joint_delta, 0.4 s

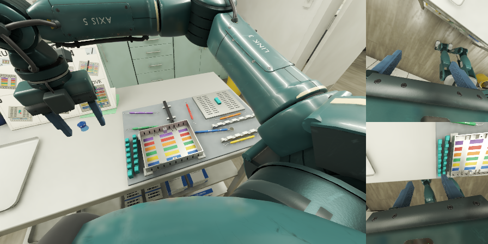R joints 108 13 -93 91 -72 91 -95, 427 8 208, 0 0 -100, -14 -99 0, 63. L joints 22 125 0 112 130 -98 19, 288 404 329, 0 0 -100, 0 -100 0, 110. Torso joints 436. Base. Head -35 46. Camera 95 -47 465, 57 -40 -72, -58 -81 0

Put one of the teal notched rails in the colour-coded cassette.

R442572431562432422543466 B500500500 E500500
